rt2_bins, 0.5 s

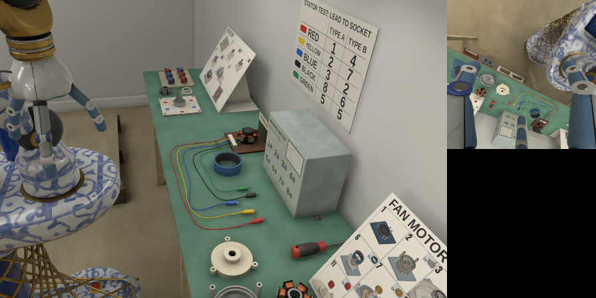R 156 -281 1202, 0 0 -100, 0 100 0, 142, tips 0 -82 147, 71 41 147, -71 41 147. Base. Camera 283 -843 1539, 24 80 -56, 96 -26 4

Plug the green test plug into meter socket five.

0 128 128 93 128 128 128 0 128 128 128 128 128 128 128 128 128 128 128 128
